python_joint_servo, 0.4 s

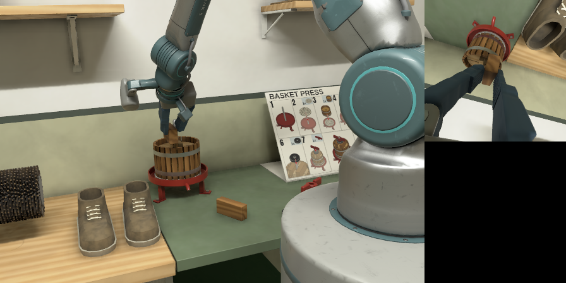R joints -28 31 115 81 -18 -61, 620 225 228, 64 0 -77, -3 100 -3, 23. Torso joints 333. Base. Camera -412 389 470, 93 -26 -26, -28 -96 -4
arm.servo_j([-0.482, 0.534, 2.014, 1.417, -0.308, -1.070])
arm.gripper.move(0.023)
torso.move(0.333)
base.move(0.000, 0.000, 0.000)

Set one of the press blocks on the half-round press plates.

arm.servo_j([-0.409, 0.624, 1.851, 1.528, -0.220, -1.259])
arm.gripper.move(0.000)
